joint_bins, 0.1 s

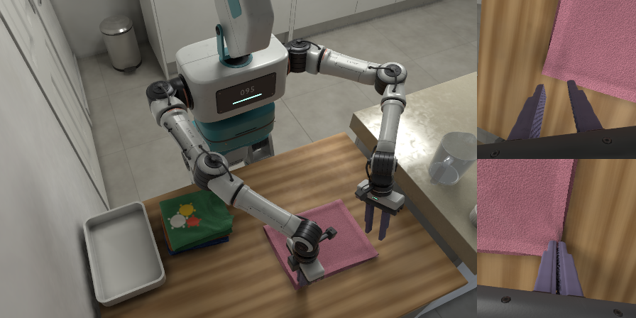R joints 87 -2 -104 33 -80 76 -54, 633 -56 837, 7 3 -100, 100 -5 7, 3. L joints 95 39 -106 84 -97 62 -25, 611 220 872, 32 -5 -95, -91 -31 -29, 36. Torso joints 338. Base. Camera 951 -394 1952, -57 26 -78, 43 90 -2

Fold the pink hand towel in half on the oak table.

127 126 128 124 128 128 126 0 128 128 128 128 128 128 128 71 128 128 128 128
